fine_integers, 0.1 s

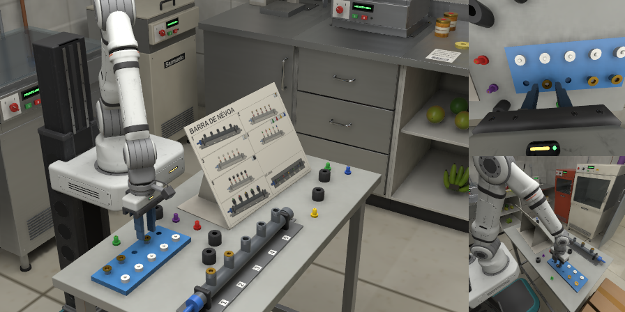R 367 -261 50, 0 0 -100, 1 -100 0, 34. Camera 1303 -1326 987, -47 75 -46, 85 53 -1
36684,-26118,5024,-31399,-111,65,3361

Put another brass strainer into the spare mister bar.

36669,-26138,4861,-31402,-105,40,3361
